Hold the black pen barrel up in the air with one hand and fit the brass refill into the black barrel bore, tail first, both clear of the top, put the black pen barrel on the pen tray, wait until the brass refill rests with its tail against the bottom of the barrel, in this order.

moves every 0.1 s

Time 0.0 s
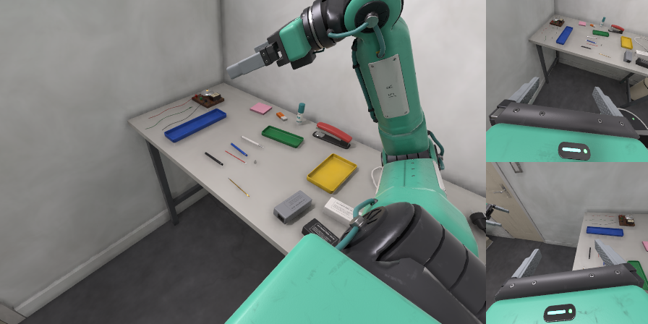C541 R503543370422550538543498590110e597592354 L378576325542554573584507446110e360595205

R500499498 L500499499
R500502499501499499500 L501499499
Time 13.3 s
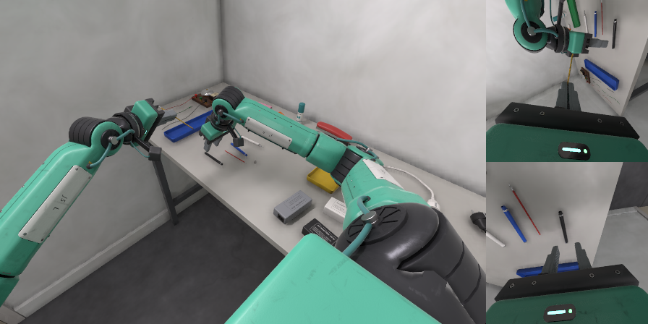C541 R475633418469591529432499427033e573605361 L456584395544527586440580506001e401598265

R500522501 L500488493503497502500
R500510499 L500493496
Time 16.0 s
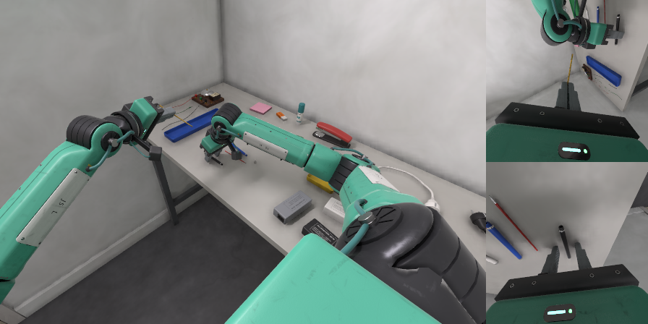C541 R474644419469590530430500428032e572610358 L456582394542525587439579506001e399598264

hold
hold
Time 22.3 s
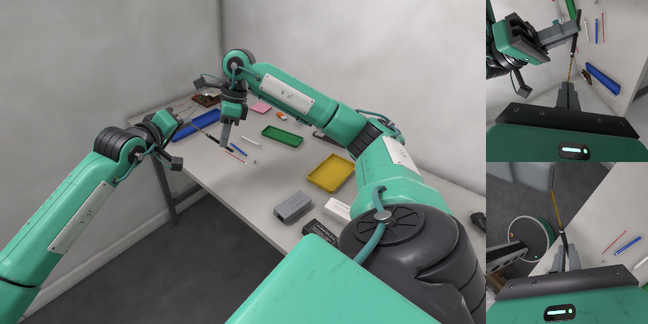C541 R488608389478595478493520598008e580588365 L466589393542526587439579506001e404603265

L504502498
L504502498
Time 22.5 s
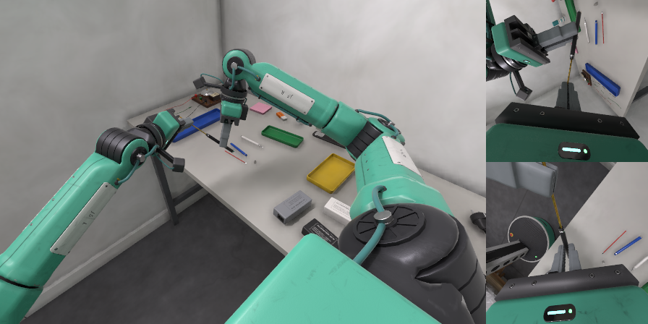C541 R488608389478595478493520598008e580588365 L467590393542526587439579506001e405604265

L505502498
L505502498
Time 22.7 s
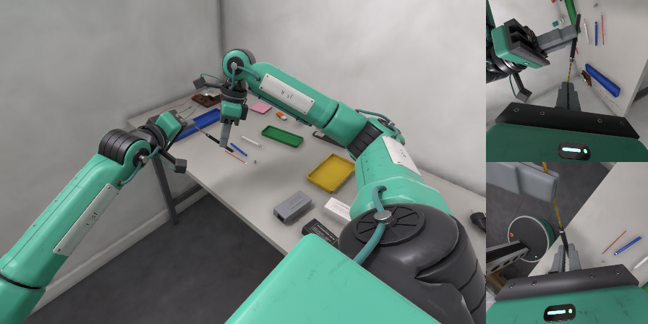C541 R488608389478595478493520598008e580588365 L468590393542526587439579506001e406604265

L504501498
L504501498
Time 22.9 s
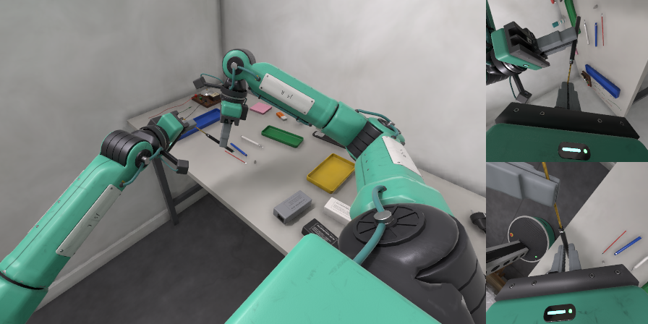C541 R488608389478595478493520598008e580588365 L469591393542526587439579506001e406605265

L504502498
L504502498
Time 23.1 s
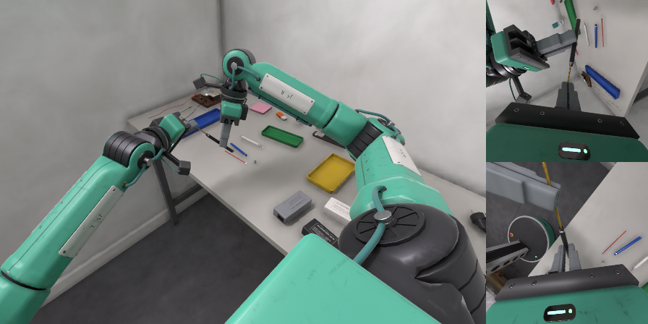C541 R488608389478595478493520598008e580588365 L470592393542526587439579506001e407605265

L504502498
L504502498
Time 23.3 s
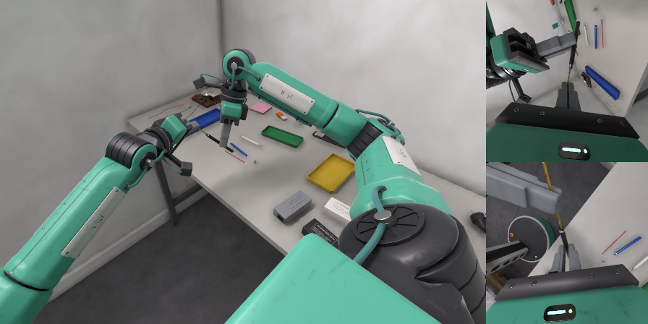C541 R488608389478595478493520598008e580588365 L471592393542526587439579506001e407606265

L504502498
L504502498
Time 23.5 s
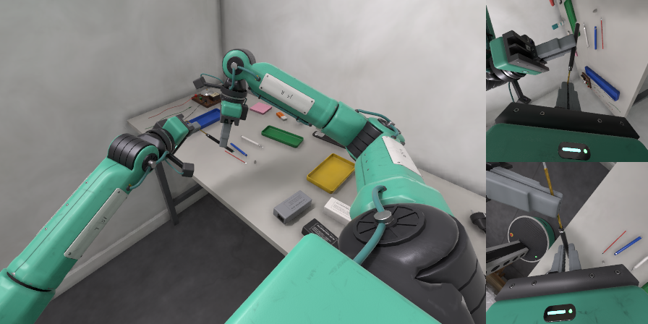C541 R488608389478595478493520598008e580588365 L471593393542526587439579506001e408606265

L504502498
L504502498
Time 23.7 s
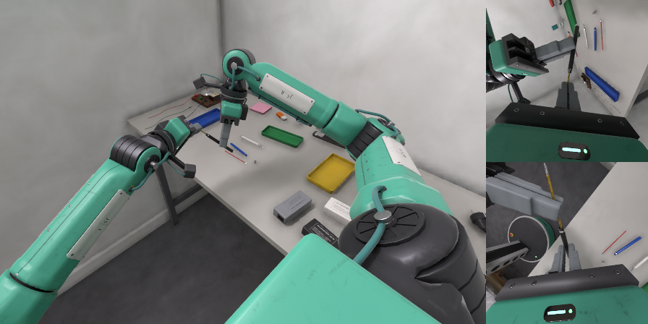C541 R488608389478595478493520598008e580588365 L472594393542526587439579506001e408607265

L504502498
L504501498
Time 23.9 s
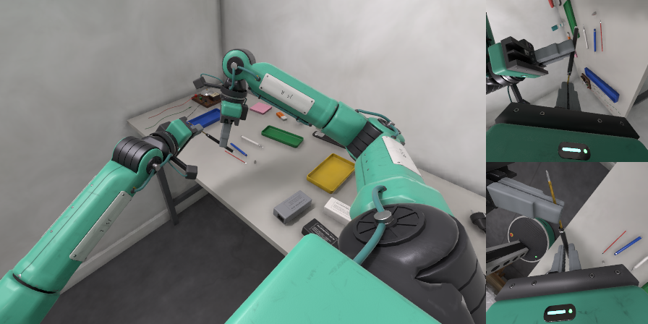C541 R488608389478595478493520598008e580588365 L473595393542526587439579506001e409608265

L504501498
L504501498500500500515
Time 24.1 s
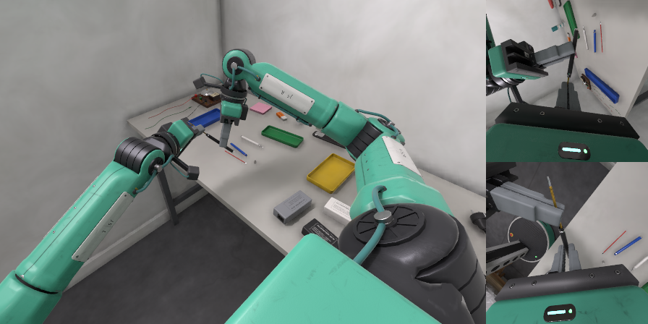C541 R488608389478595478493520598008e580588365 L474595393542526587439579506001e409608265

hold
hold
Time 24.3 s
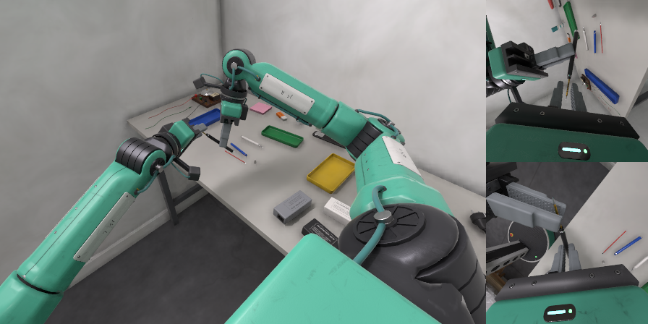C541 R488608389478595478493520598008e580588365 L474595392542526587439579506016e410608265

hold
hold
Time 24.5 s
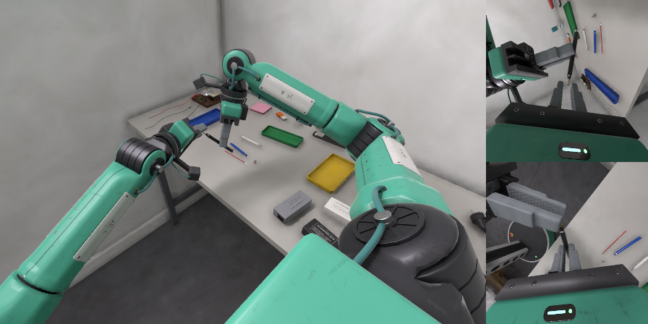C541 R488608389478595478493520598008e580588365 L474595392542526587439579506016e410608265

hold
L498498493
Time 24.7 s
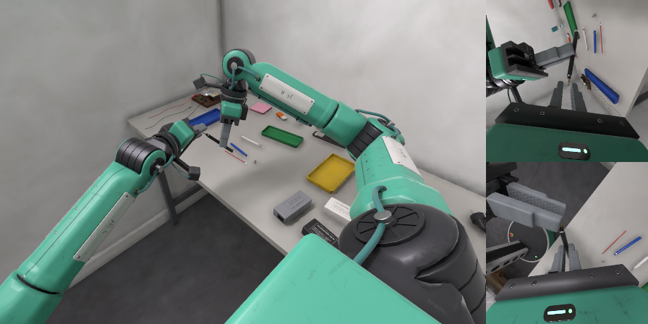C541 R488608389478595478493520598008e580588365 L474595392542526587439579506016e410608265

L495496485
L491493472
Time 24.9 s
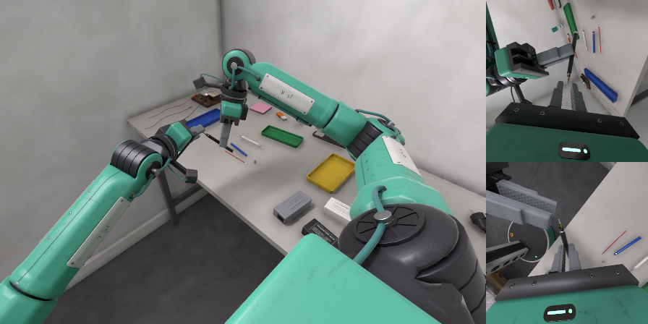C541 R488608389477595478493520598008e579588365 L473594388542526587438579506016e408609263

R500498499 L487492461500500500530
R504499503500501499500 L486491454e478516473
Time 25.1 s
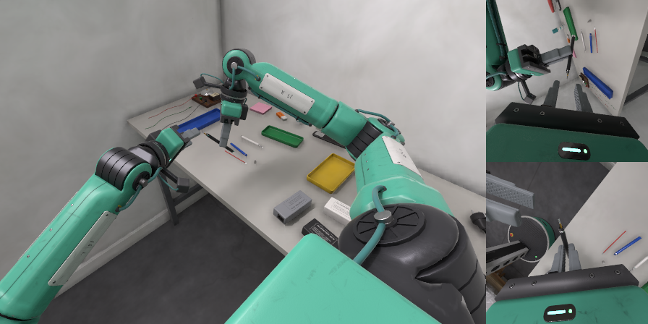C541 R488607389478595478493520598008e580588365 L469593379542526587438579506042e403612258

R510499509500502498500 L486492451500500500539e479516470
R519499519499503496500e506486501 L487493453
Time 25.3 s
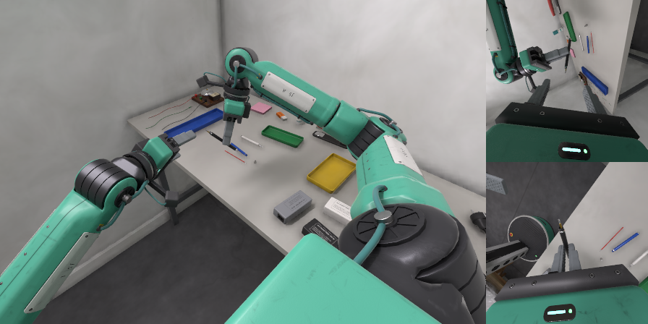C541 R491608392479595478495521598008e580588365 L466591369541526587438579506070e398616252

R528499528499505493500e506483502 L489494458
R534501534499507492500e503488502 L492495469
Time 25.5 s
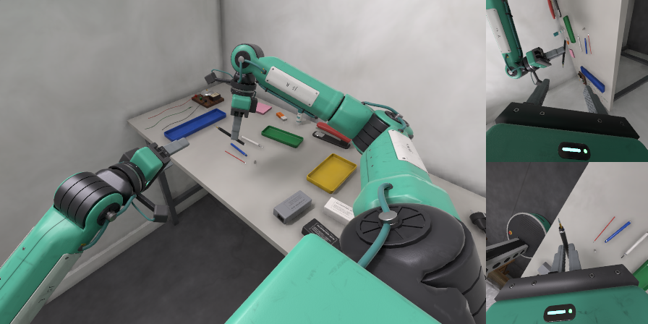C541 R496608398482596478499522598008e582583365 L464590362541526587438579506070e394618246

R537503538499507491500e502487502 L495497480
R538503539499507490500e498486504 L498498491
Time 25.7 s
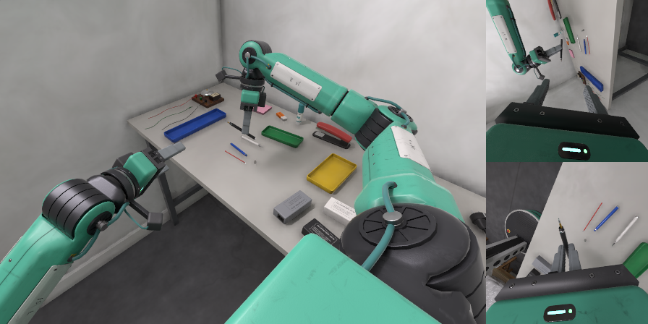C541 R506609409489597477508524597008e583580365 L463590357541526587438579506070e392619243

R538504539499508489500e494488505 L500499496
R538506538500509488500e491489506
